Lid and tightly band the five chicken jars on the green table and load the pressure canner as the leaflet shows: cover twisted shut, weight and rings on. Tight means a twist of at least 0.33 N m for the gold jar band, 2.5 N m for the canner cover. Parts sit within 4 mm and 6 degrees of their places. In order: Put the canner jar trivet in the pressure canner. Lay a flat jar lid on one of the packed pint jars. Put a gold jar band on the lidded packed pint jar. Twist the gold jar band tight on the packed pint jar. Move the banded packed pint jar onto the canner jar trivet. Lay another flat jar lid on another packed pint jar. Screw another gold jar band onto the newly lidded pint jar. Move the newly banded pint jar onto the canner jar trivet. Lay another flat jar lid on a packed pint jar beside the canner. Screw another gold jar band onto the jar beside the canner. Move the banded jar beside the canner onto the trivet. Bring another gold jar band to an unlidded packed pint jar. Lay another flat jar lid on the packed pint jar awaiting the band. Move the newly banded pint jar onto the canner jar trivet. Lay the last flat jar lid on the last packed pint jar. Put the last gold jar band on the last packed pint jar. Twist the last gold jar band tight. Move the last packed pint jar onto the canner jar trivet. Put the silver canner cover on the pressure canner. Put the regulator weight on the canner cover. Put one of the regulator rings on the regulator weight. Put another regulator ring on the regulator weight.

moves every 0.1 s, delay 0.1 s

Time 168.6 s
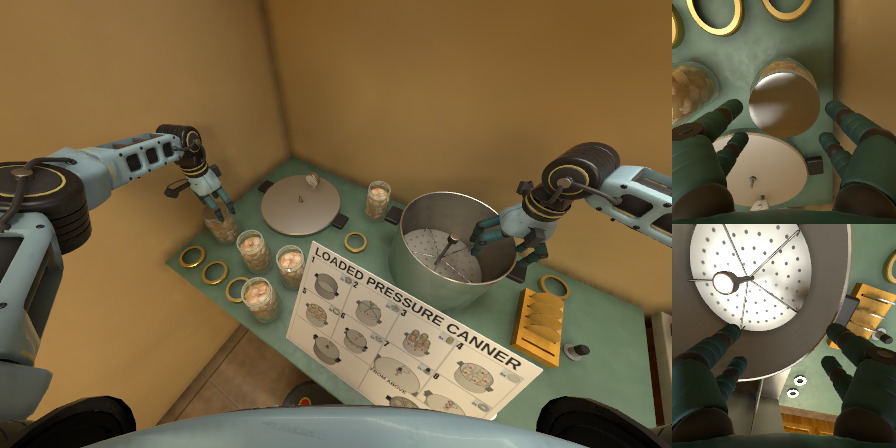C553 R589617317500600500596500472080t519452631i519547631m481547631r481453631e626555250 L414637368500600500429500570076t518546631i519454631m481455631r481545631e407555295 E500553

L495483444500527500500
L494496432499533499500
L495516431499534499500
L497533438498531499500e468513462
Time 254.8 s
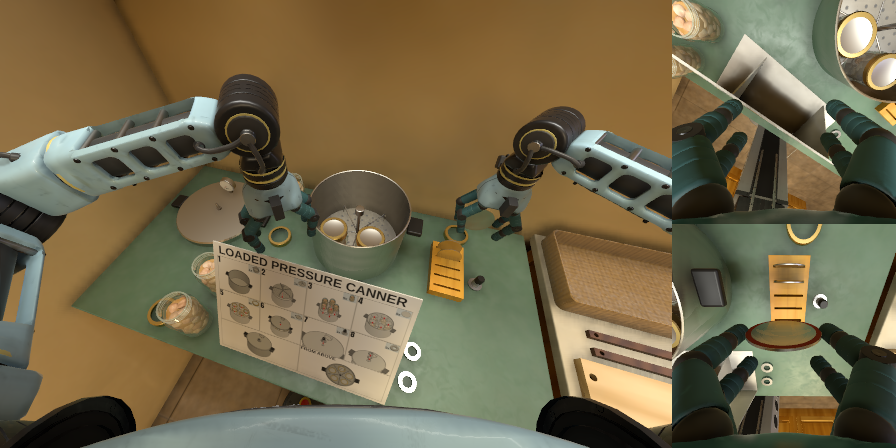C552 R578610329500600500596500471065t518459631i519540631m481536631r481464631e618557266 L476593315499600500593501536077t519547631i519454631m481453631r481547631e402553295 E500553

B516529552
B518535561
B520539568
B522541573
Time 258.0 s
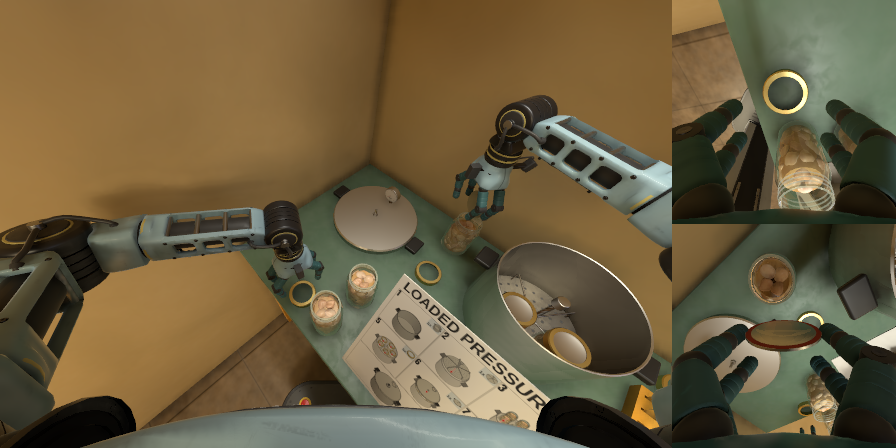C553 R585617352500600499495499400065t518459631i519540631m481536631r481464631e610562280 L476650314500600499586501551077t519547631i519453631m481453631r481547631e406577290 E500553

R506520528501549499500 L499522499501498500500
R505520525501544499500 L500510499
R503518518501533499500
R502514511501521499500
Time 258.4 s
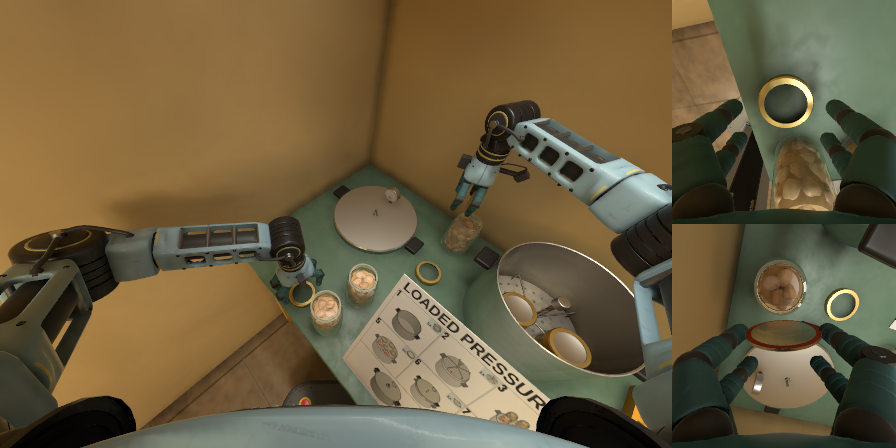C553 R587624361500600499445499416065t518459631i519540631m481536631r481464631e602564286 L476656314500600499585501552077t519547631i519453631m481453631r481547631e407580289 E500553

R501509505502511499500
hold
hold
hold
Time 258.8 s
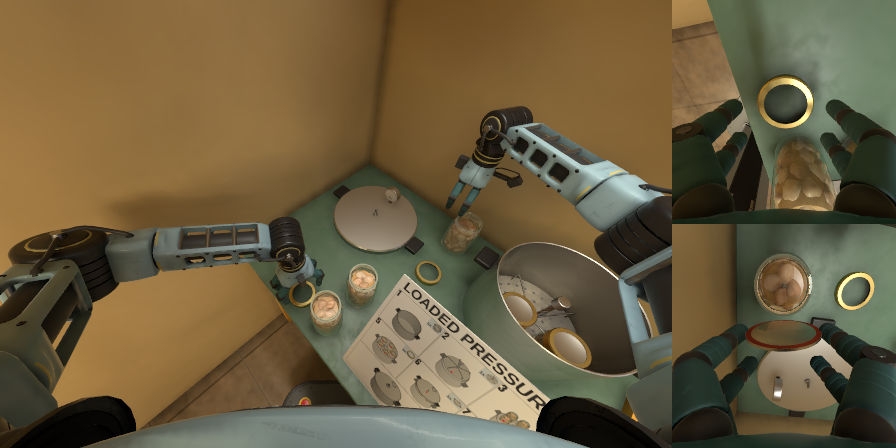C553 R587626363500600500437500422065t518459631i519540631m481536631r481464631e601565287 L476656314500600500585500552077t519547631i519453631m481453631r481547631e407580289 E500553

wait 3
L500500500
hold
hold
L500499499
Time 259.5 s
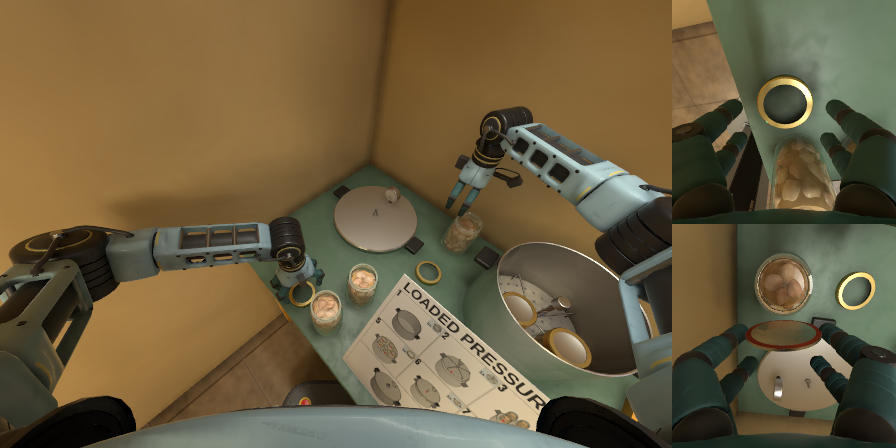C553 R587626363500600500438500422065t518459631i519540631m481536631r481464631e601565287 L477656314500600499585500552077t519547631i519453631m481453631r481547631e408580289 E500553

hold
hold
R501499498503500505500
R503500496507500511500
R506501494514500518500e530503472
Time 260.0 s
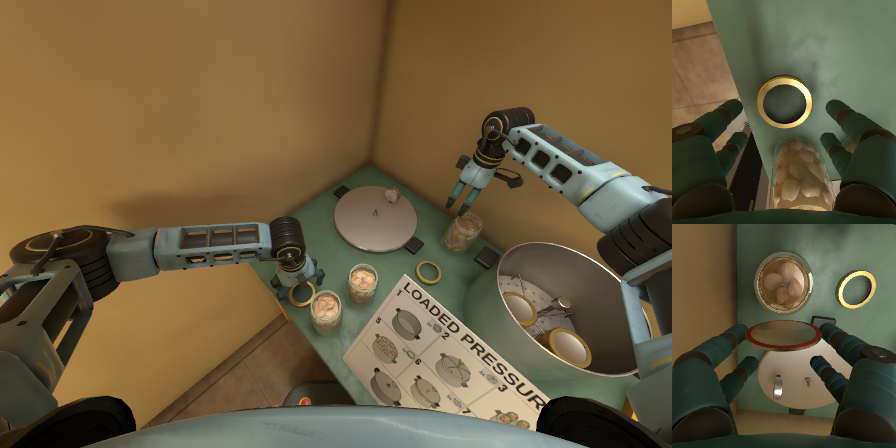C553 R587626363495600503438500422065t518459631i519540631m481536631r481464631e603566285 L477656314500600499585500552077t519547631i519453631m481453631r481547631e408580289 E500553

R508502491519500524500
R509501490522500528500
R510501489523500530500
R511502490523500530500
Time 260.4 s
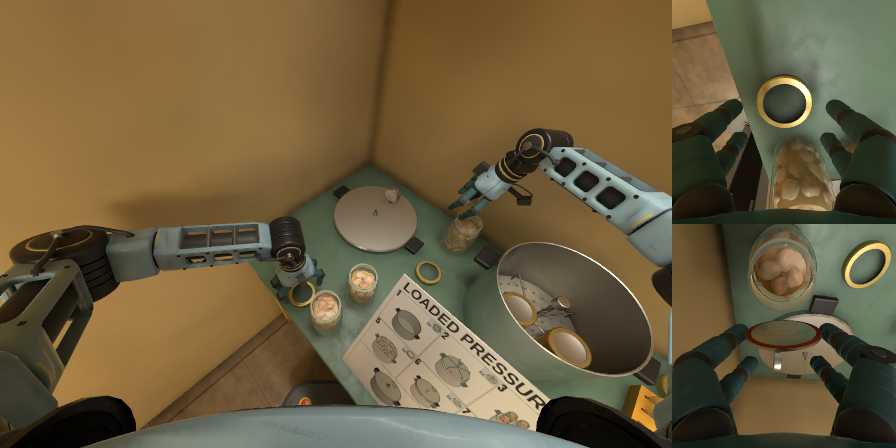C553 R589627361462588529438499421065t518459631i519540631m481536631r481464631e615568271 L477656314500600500585500552077t519547631i519453631m481453631r481547631e407580289 E500553

R512504490523500530500
R512505490523501529500
R513507490522501527500
R512509492518501521500
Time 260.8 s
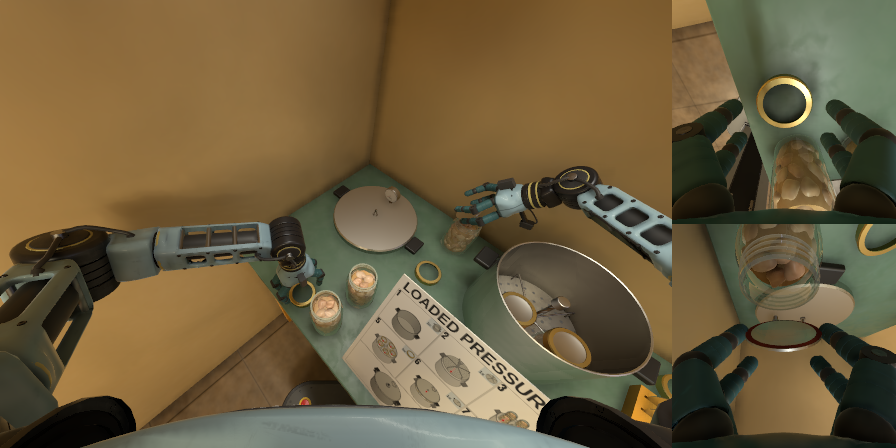C553 R593629358437561548438499421065t518459631i519540631m481536631r481464631e620572259 L477656314500600500585500552077t519547631i519453631m481453631r481547631e407580289 E500553

R510511493513501515500
R506512495
R504511495503501504500
R502510496
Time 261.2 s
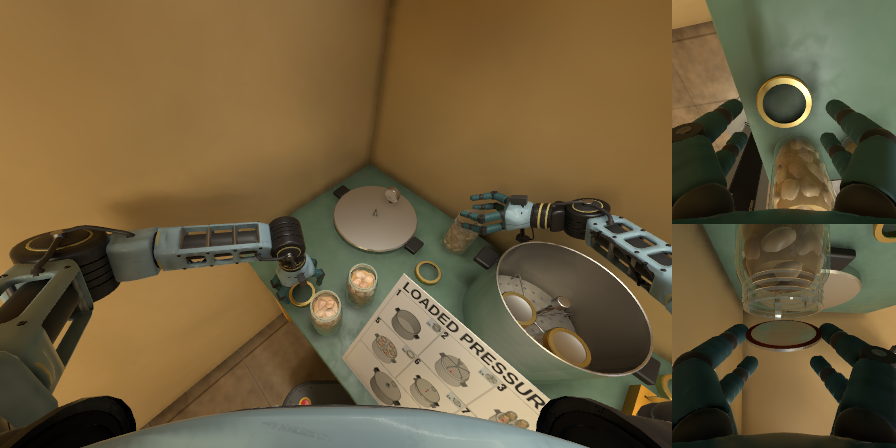C553 R595632357432550554438500422065t518459631i519540631m481536631r481464631e619577256 L477656314500600499585500552077t519547631i519453631m481453631r481547631e407580289 E500553

R502509496
R501508497
R501506498t500502500i500497500
Rt500501500i500499500
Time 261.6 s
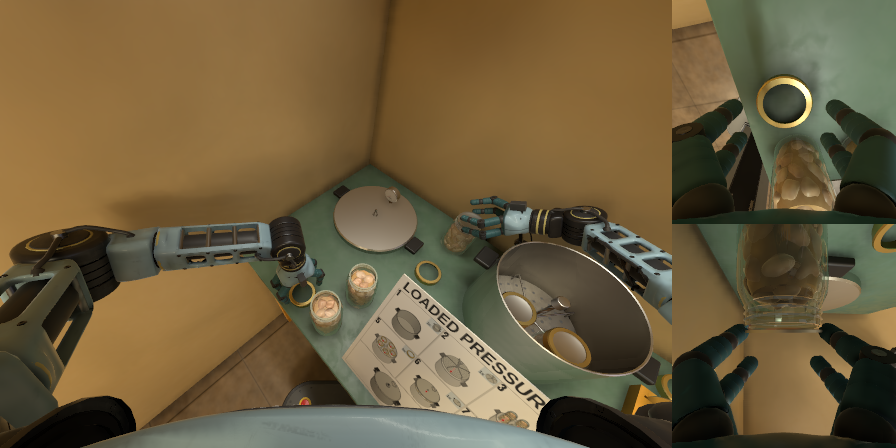C553 R596636356432550554438500422065t518459631i519540631m481536631r481464631e619578257 L477656314500600500585500552077t519547631i519453631m481453631r481547631e407580289 E500553

Rt500499500i500501500m500501500r500499500
Rt500496500i500503500m500504500r500496500
Rt500494500i500505500m500506500r500494500
Rt500494500i500506500m500510500r500490500
Rt500498500i500503500
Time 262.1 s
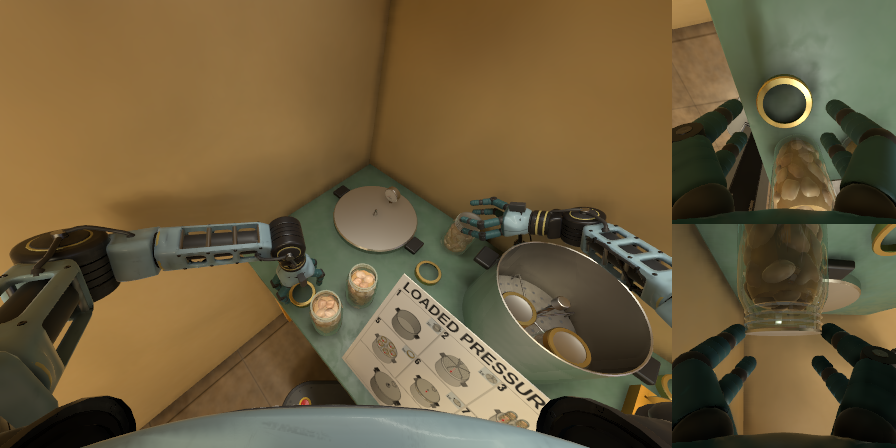C553 R596636356432550554438500422075t518454631i519545631m481541631r481459631e618579257 L477656314500600499585500552077t519547631i519453631m481453631r481547631e407580289 E500553

Rr500495500
R498498499499500499500
R497494500496500494500
R496490501491500488500
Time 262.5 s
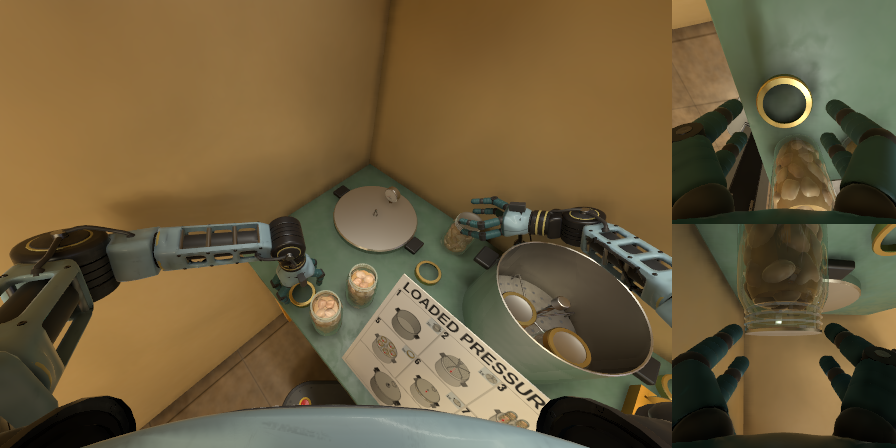C553 R596636356433551554438500422076t518454631i519546631m481546631r481454631e619578257 L477656314500600500585500552077t519547631i519453631m481453631r481547631e407580289 E500553

R494486502484499479500
R492484503478499472500
R493484504475500467500
R494486505474501465500
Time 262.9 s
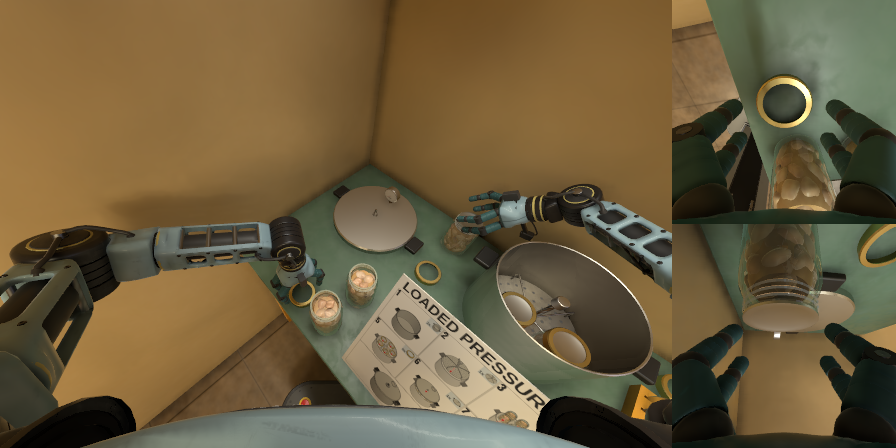C553 R594632357447575540439499421076t518454631i519546631m481546631r481454631e619570262 L477656314500600500585500552077t519547631i519453631m481453631r481547631e407580289 E500553

R495487505473501464500
R495488505474501465500
R496490504477500469500
R496492503482500476500
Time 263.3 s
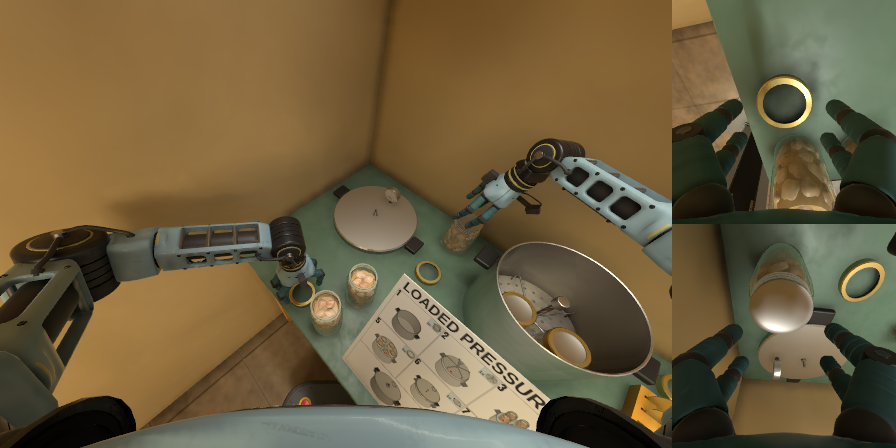C553 R593629358483598513438499422076t518454631i519546631m481546631r481454631e611566277 L477656314500600500585501552077t519547631i519453631m481453631r481547631e408580289 E500553

R497494500489500485500
hold
hold
hold
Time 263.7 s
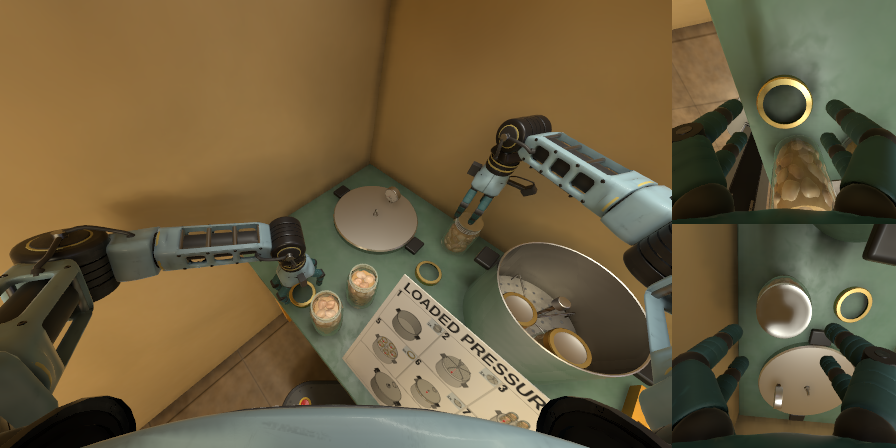C553 R593628358500600500437500422076t518454631i519546631m481546631r481454631e607565282 L477656314500600500585500552077t519547631i519453631m481453631r481547631e408580289 E500553

R499500499
hold
R496496500
R491489500
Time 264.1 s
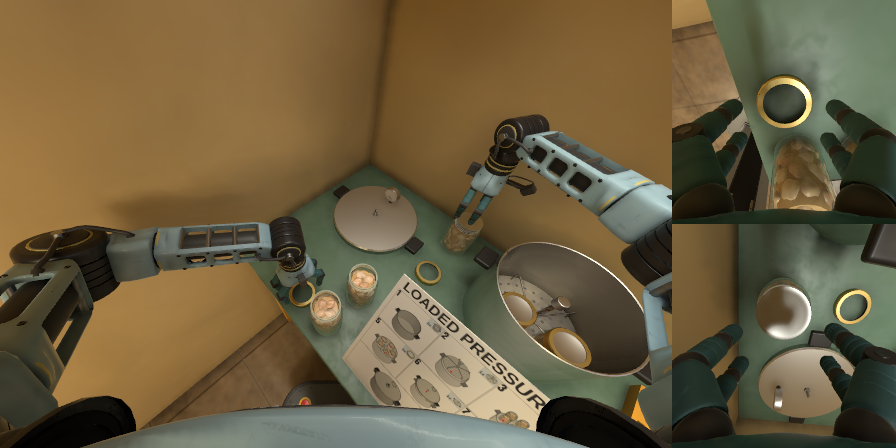C553 R593628358500600500438500422076t518454631i519546631m481546631r481454631e606565283 L477656314500600499585500552077t519547631i519453631m481453631r481547631e408580289 E500553

R481480501
R470471502
R466469503
R469474503
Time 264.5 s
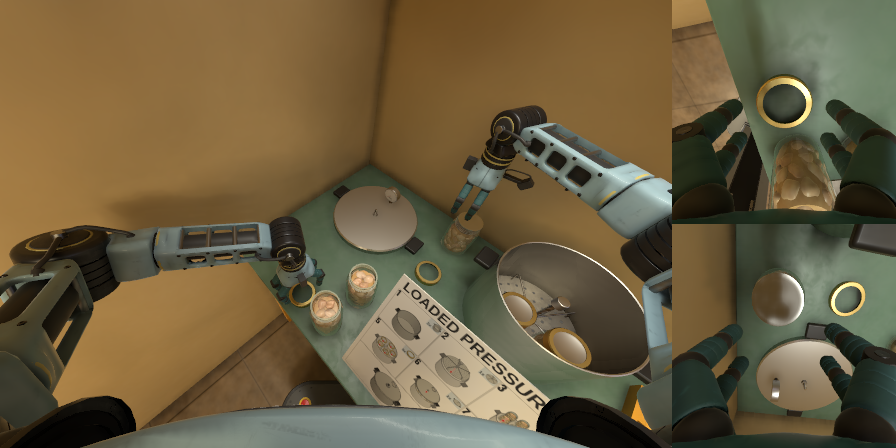C553 R586621359500600500438500422076t518454631i519546631m481546631r481454631e604563285 L477656314500600500585500552077t519547631i519453631m481453631r481547631e407580289 E500553

R478483502
hold
hold
hold
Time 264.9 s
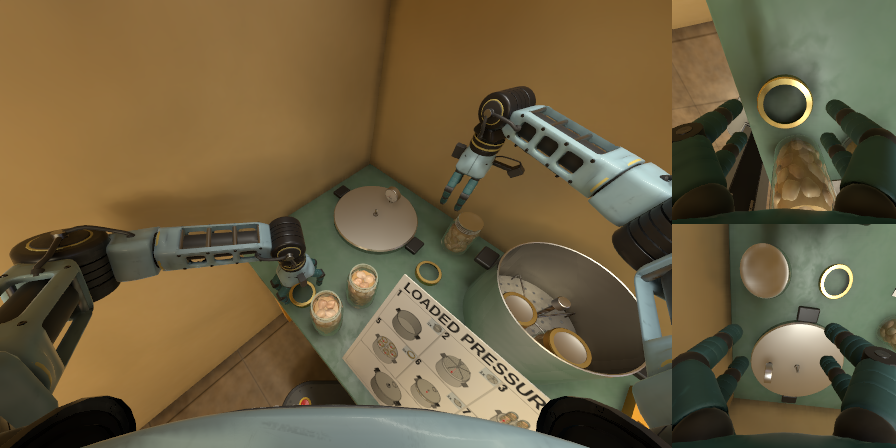C553 R580615360500600500438500422076t518454631i519546631m481546631r481454631e603561287 L477656314500600499585500552077t519547631i519453631m481453631r481547631e408580289 E500553

R499499498
hold
hold
L499507499
L500516499501500500500
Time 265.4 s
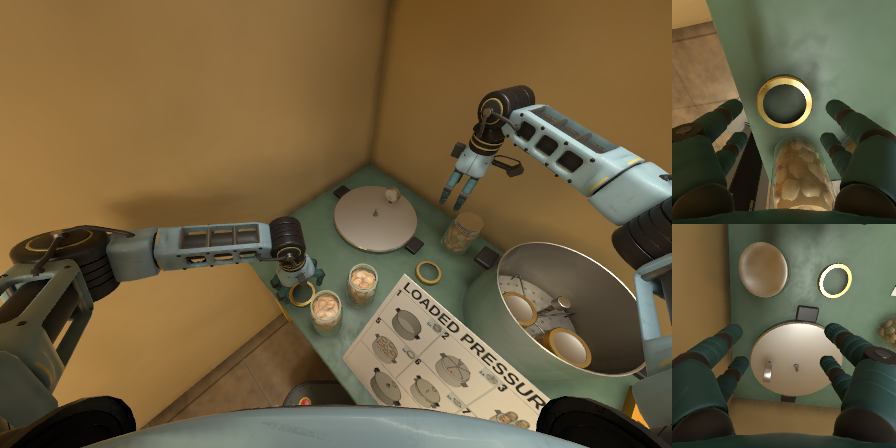C553 R579615360500600500438500422076t518454631i519546631m481546631r481454631e603561287 L477656314500600500585500552077t519547631i519453631m481453631r481547631e408580289 E500553

L500527499
L500532499i500501500m500502500r500498500
L499528499t500496500i500507500m500508500r500493500
L499520499t499500500i500501500m500501500r500499500
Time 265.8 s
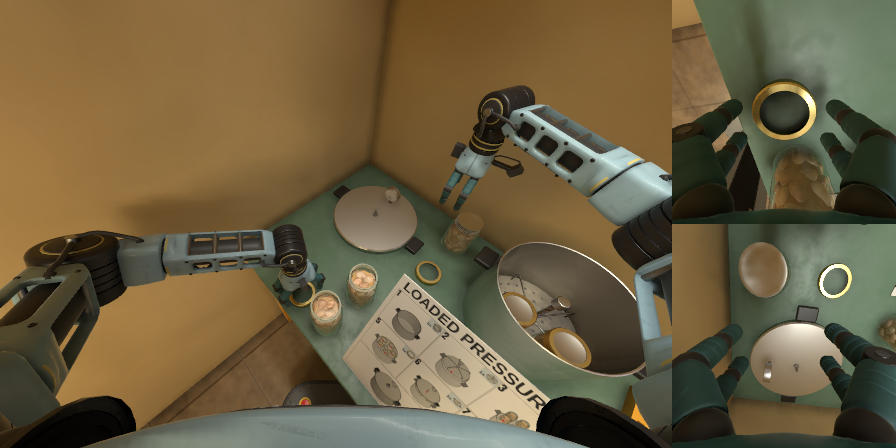C553 R579615360500600500438500422076t518454631i519546631m481546631r481454631e603561286 L477666314500600500585501552075t519546631i519455631m481455631r481545631e410584288 E500553

L499510499t500495500i500508500m500508500r500492500
Lt499500500i500498500m500498500r500502500
Lt500500499
Lt500495500i500505500m500505500r500495500
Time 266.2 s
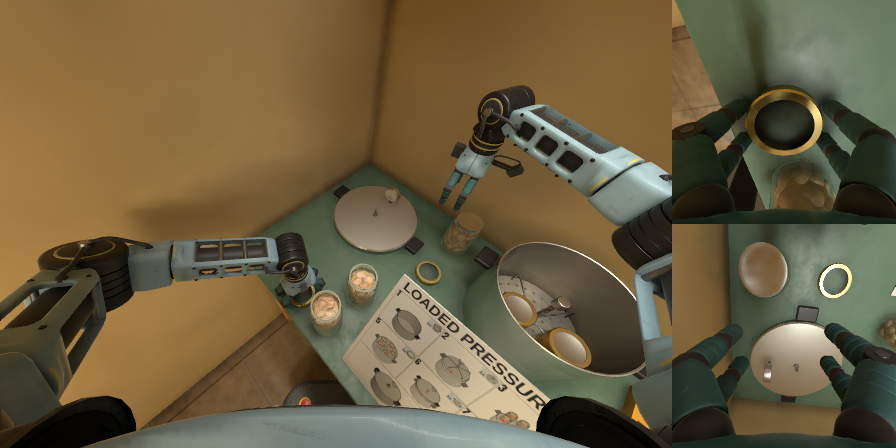C553 R579615360500600500438500422076t518454631i519546631m481546631r481454631e603561287 L477669314500600500585500552069t518544631i519458631m481458631r481542631e411585288 E500553

Lt500495500i500505500m500505500r500495500
Lt500494500
Lt500499500i500501500m500501500r500499500
Lt500490499i500516498m500516498r500484498
Lt500480497i500530494m500531494r500469494
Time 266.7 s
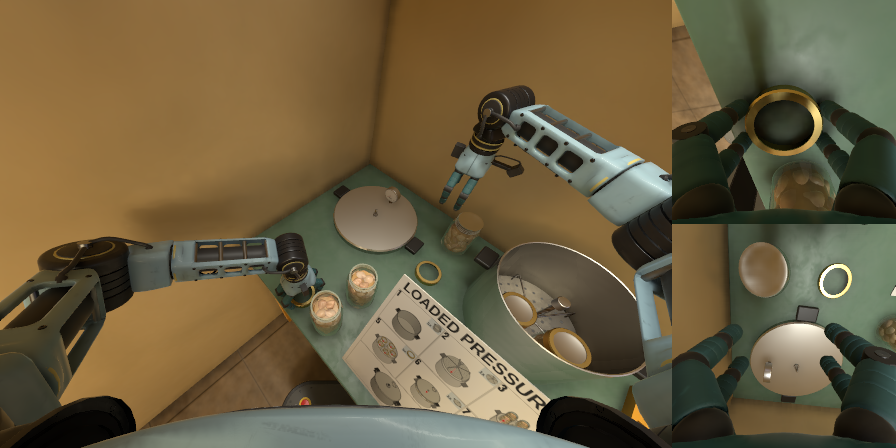C553 R579615360500600500438500422076t518454631i519546631m481546631r481454631e603561287 L477669314500600500585500552061t519539631i519462631m481461631r481539631e411585288 E500553

L500500499t500473494i500540488m500541488r500460488
Lr500461489
Lt500477496i500536490m500537490r500464490
Lt500479496i500534491m500535491r500467491
Lt500480497i500532492m500533492r500468492
Lt499481497i500531493m500532493r500470493
Li500530493m500531493
R498497495 L499495499t499482497i500529493m500530493r500471493
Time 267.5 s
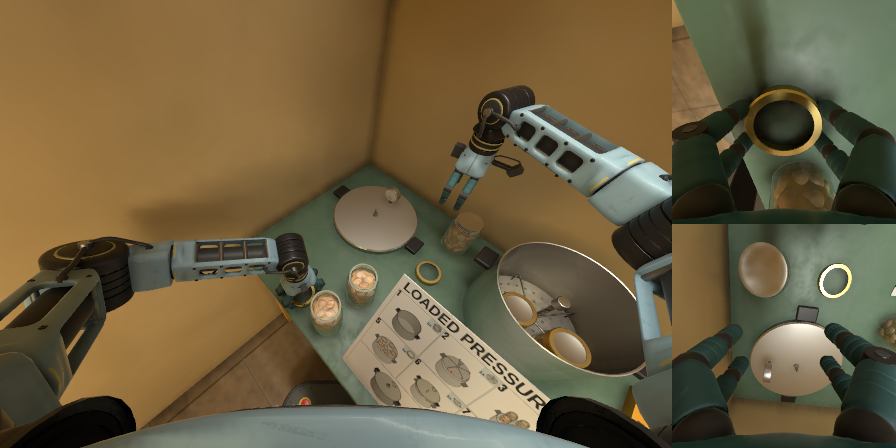C553 R579615360500600500438500422076t518454631i519546631m481546631r481454631e603561287 L477669314500600500585500552060t519538630i519462631m481461631r481538631e411585288 E500553

R496494488 L498488499e497492503
R493490474 L496475500r500471494
R490486457 L493460500
R486486442 L488446500
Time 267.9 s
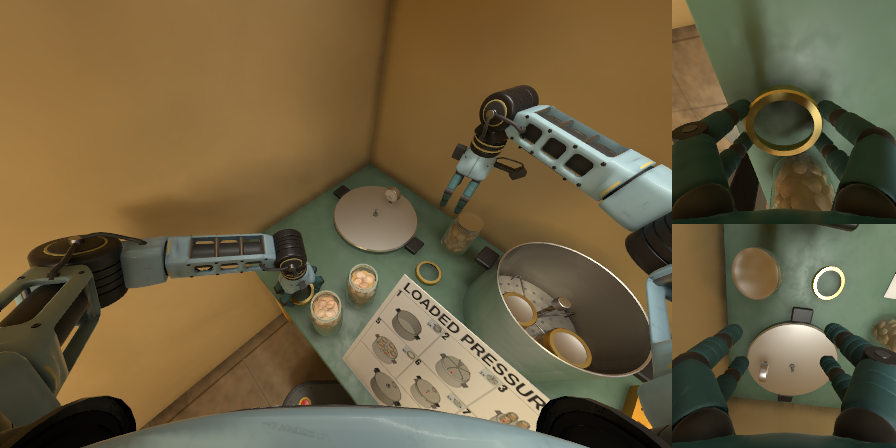C553 R577613353500600501438500422076t518454631i519546631m481546631r481454631e608561281 L476662314500600501585500552060t519538630i519462631m481461631r481538631e408581288 E500553

R483490432 L484436501
R482499428 L481432501
R482508430 L480430502
R485512440 L480432502
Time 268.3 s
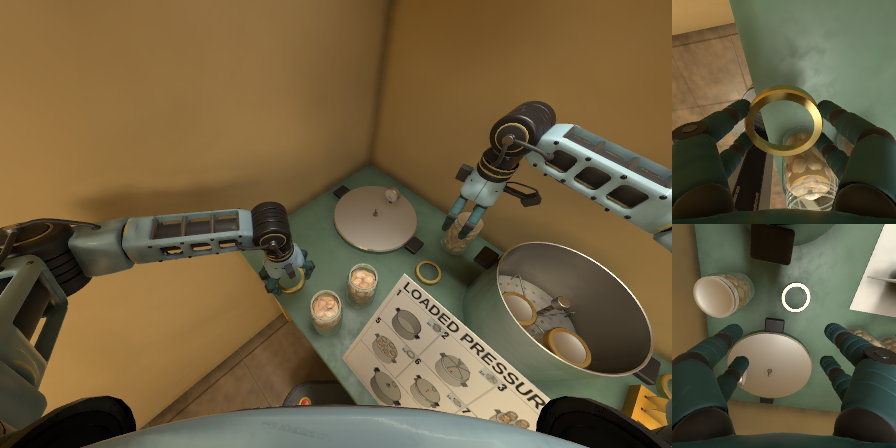C553 R571612327500600502438502422076t518454631i519546631m481546631r481454631e618560269 L469636316500600501585499552060t519538630i519462631m481461631r481538631e400571287 E500553

R489512455 L481435502
R492509471 L484445501
R496505485 L487459501
L492474500
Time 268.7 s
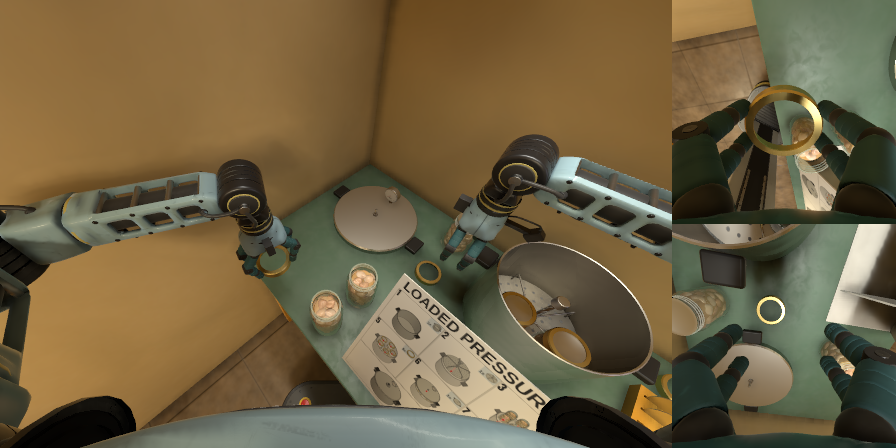C553 R569615318500600501438501422076t518454631i519546631m481546631r481454631e621560263 L465619316500600501585499552060t519538630i519462631m481461631r481538631e394563285 E500553

hold
L498495499
hold
hold
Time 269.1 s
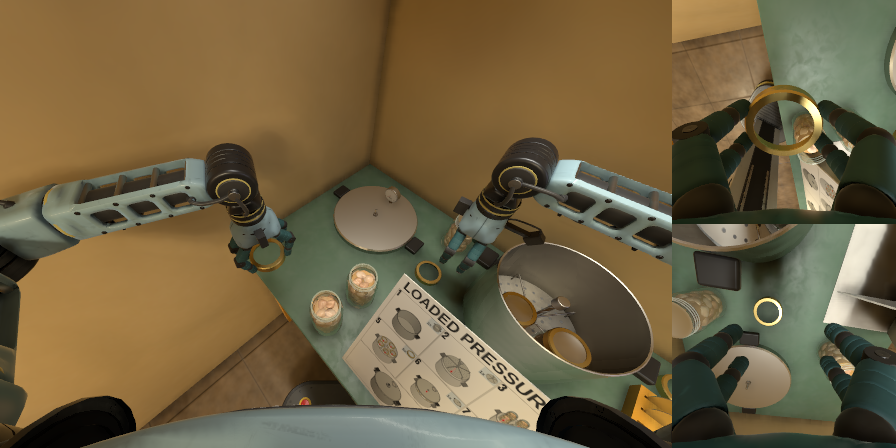C553 R568615318500600500438500422076t518454631i519546631m481546631r481454631e621560262 L463616316500600500585500552060t519538630i519462631m481461631r481538631e394562285 E500553

hold
B500499497
B500495489
B501489477
R502500499500500500500 B502483465
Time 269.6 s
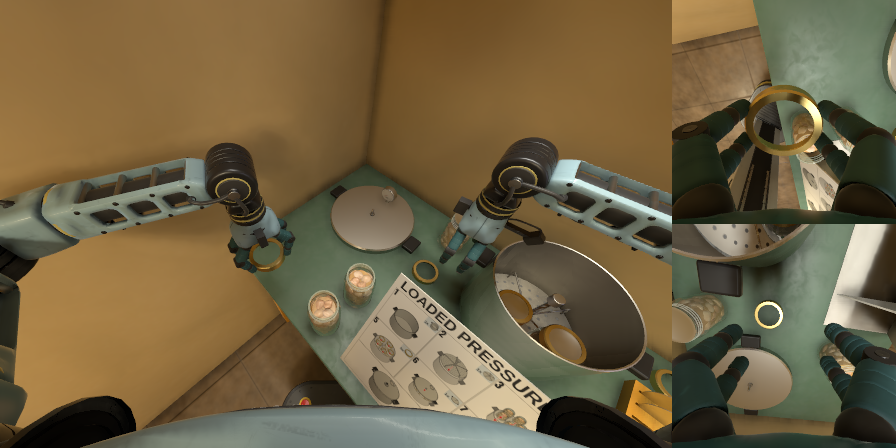C553 R569615318500600500438500422076t518454631i519546631m481546631r481454631e623560262 L464616316500600500585500552060t519538630i519462631m481461631r481538631e395562285 E500553

B502478453
B501474444
B501471436
B501468430
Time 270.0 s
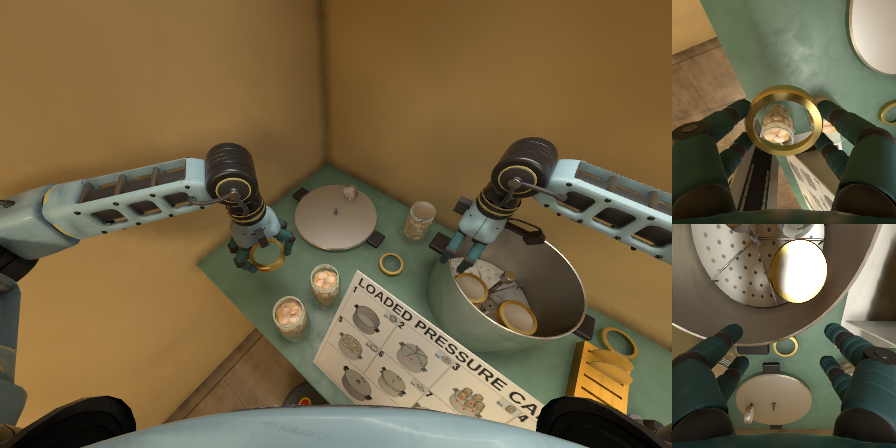C553 R568615318500600500438500422076t518454631i519546631m481546631r481454631e619560265 L464616316500600500585500552060t519538630i519462631m481461631r481538631e390562281 E500553

B502465426
B502464424
B501465423
B501466425
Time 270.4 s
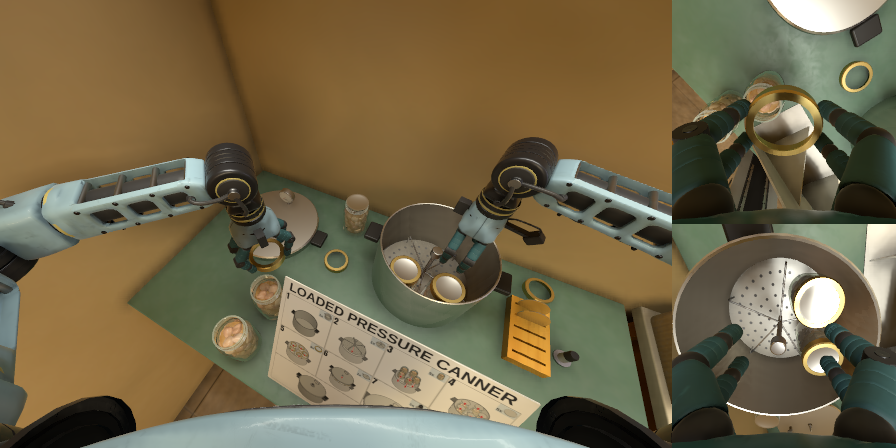C553 R568615318500600500438500422076t518454631i519546631m481546631r481454631e618560265 L463616316500600500585500552060t519538630i519462631m481461631r481538631e390562281 E500553

B501468430
B501471437
B501474445
B502479454
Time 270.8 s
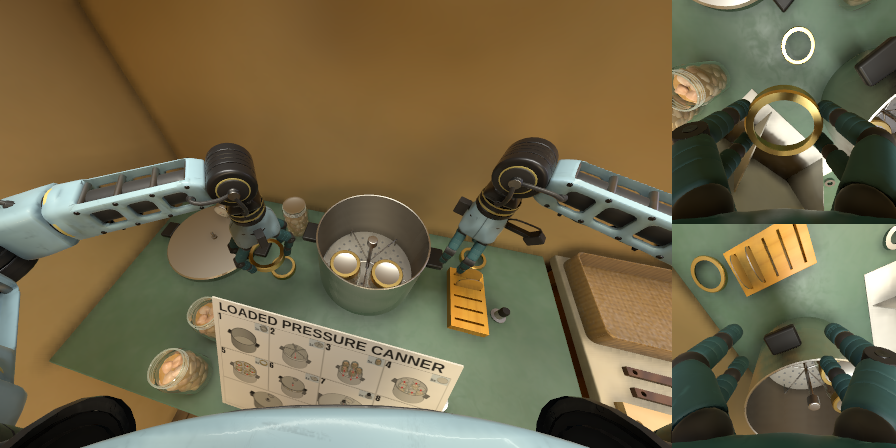C553 R568615318500600500438500422076t518454631i519546631m481546631r481454631e621560262 L463616316500600500585500552060t519538630i519462631m481461631r481538631e393562285 E500553

B501484465
B501490477
B501495490
hold
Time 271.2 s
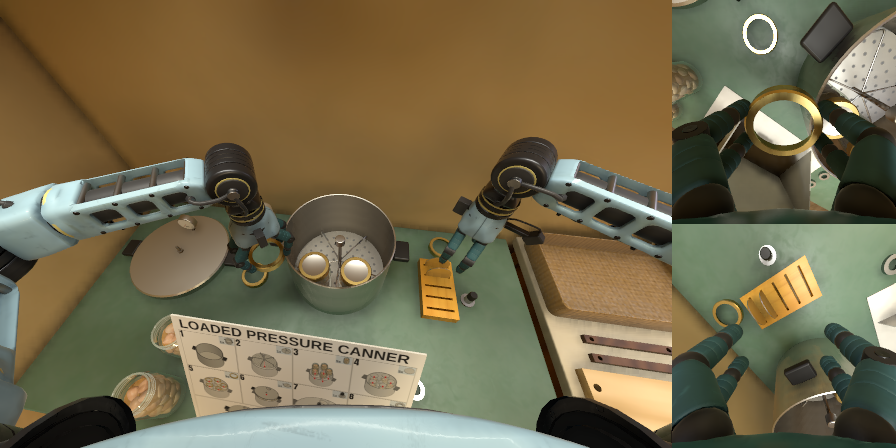C553 R568615318500600500438500422076t518454631i519546631m481546631r481454631e620560263 L463616316500600500585500552060t519538630i519462631m481461631r481538631e393562285 E500553

hold
hold
hold
L499498503500494500500
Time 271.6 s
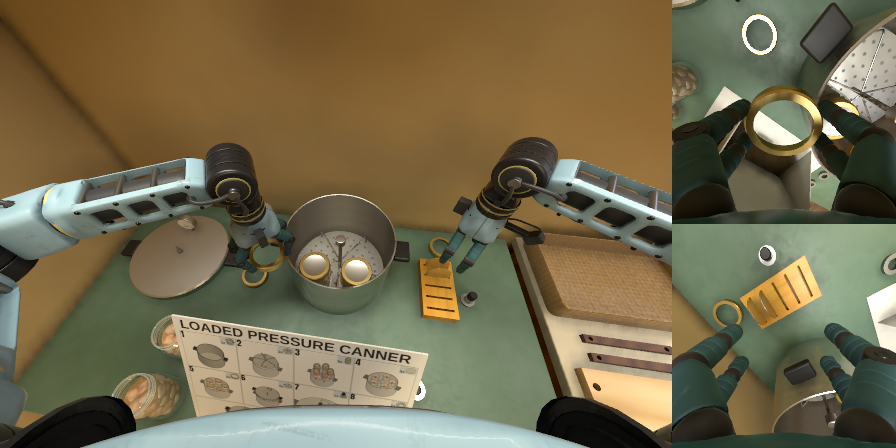C553 R568615318500600500438500422076t518454631i519546631m481546631r481454631e622560263 L464616316500600500585500552060t519538630i519462631m481461631r481538631e394562285 E500553

L496497509500486500500
L492496518500473500500
L489495526500462500500
L487495532500453500500
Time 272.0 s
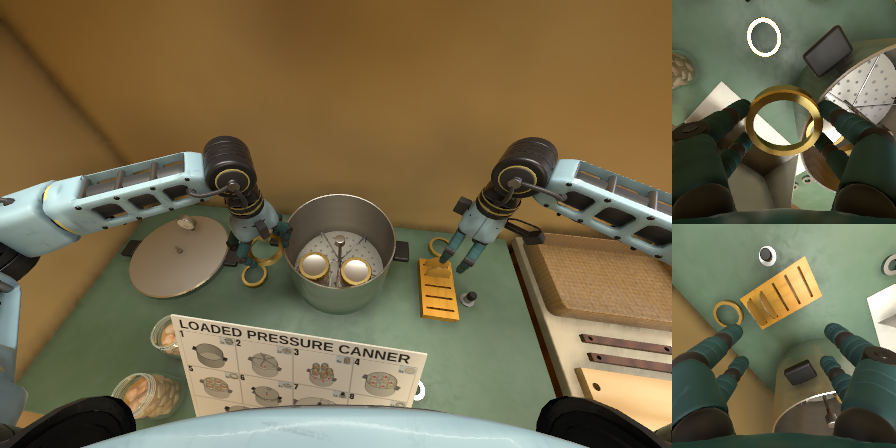C553 R568615318500600500438500422076t518454631i519546631m481546631r481454631e621560263 L461615322500600500568500573060t519538630i519462631m481461631r481538631e394562285 E500553

L486495535501449500500
L486497536501447500500
L485500536501446500500
L485504537501445500500
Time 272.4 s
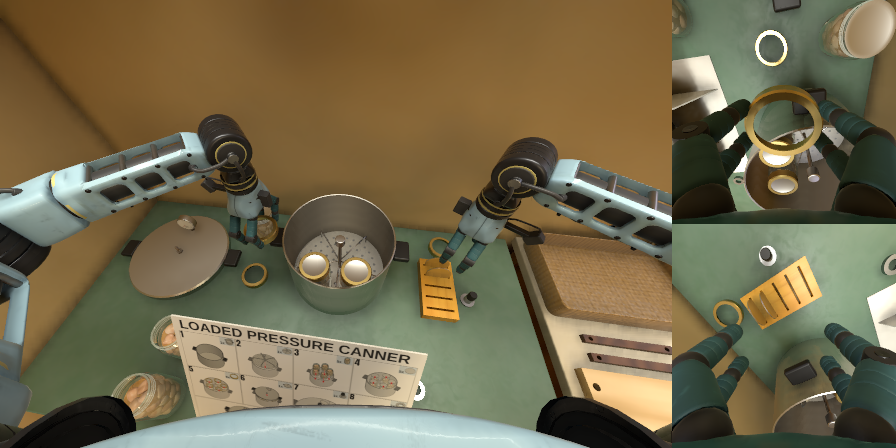C553 R568615318500600500438500422076t518454631i519546631m481546631r481454631e621560262 L457614334500600500512500599060t519538630i519462631m481461631r481538631e397562287 E500553

L485507537501445500500
L485510537501446500500
L485514537501446500500
L486517537501446500500
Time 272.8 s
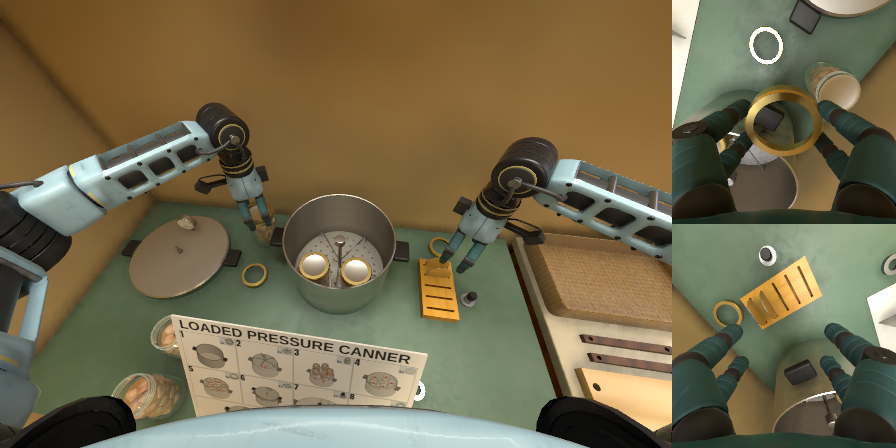C553 R568615318500600500438500422076t518454631i519546631m481546631r481454631e621560262 L452617348500600499449501586060t519538630i519462631m481461631r481538631e401564290 E500553

L485520537501446500500e520504513
L486521535501448501500
L487521533501451501500
L489517526502461501500
